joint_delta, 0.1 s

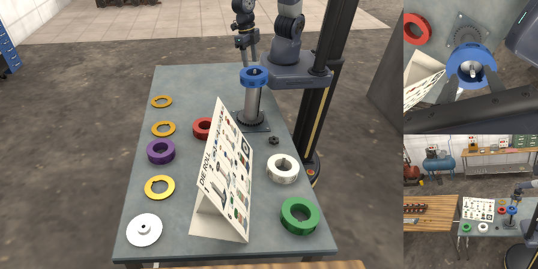R joints -38 14 109 15 61 74, 277 233 307, -17 15 -97, -70 -71 2, 52. Torso joints 575. Base. Camera 495 1277 815, 0 -76 -65, -100 3 -4

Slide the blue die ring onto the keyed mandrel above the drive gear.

R594504527617507455536 B500500500
